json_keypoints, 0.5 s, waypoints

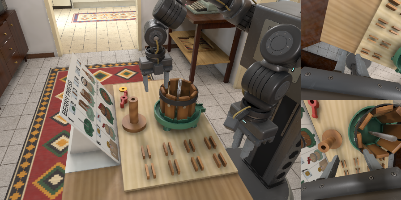R 574 -109 212, -5 0 -100, -99 13 5, 66. L 480 256 217, 0 0 -100, 0 -100 0, 24. Base. Camera 850 540 672, -29 -75 -60, -93 36 1
{"right": {"points": [580.8, -109.1, 331.8, 616.7, -114.7, 209.7, 531.9, -103.5, 214.2]}, "left": {"points": [479.8, 256.7, 337.1, 480.2, 234.5, 217.1, 480.1, 278.4, 217.1]}, "base": [0.0, 0.0, 0.000]}

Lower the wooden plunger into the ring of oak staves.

{"right": {"points": [661.8, -145.6, 290.6, 698.8, -152.4, 168.9, 614.5, -137.8, 172.6]}, "left": {"points": [480.3, 256.6, 336.9, 480.7, 234.5, 216.9, 480.5, 278.4, 216.8]}}
